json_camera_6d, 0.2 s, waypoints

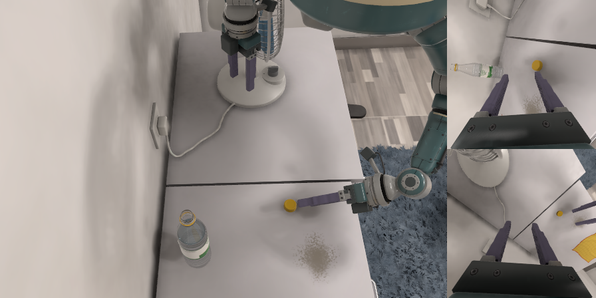R 42 -159 955, 5 59 81, 62 62 -49, 46. L 198 123 975, -82 23 53, 56 8 83, 58. Camera 1813, -6 -58 -82
{"right": {"position": [0.042, -0.159, 0.955], "rotation": [0.787, -0.521, 0.330, 0.615, 0.619, -0.488], "gripper": 0.046}, "left": {"position": [0.198, 0.123, 0.975], "rotation": [-0.150, -0.970, 0.193, 0.559, 0.077, 0.826], "gripper": 0.058}}

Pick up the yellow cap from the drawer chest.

{"right": {"position": [0.042, -0.150, 0.958], "rotation": [0.655, -0.634, 0.412, 0.754, 0.511, -0.413], "gripper": 0.046}, "left": {"position": [0.204, 0.125, 1.004], "rotation": [-0.340, -0.908, -0.244, 0.390, -0.372, 0.842], "gripper": 0.058}}
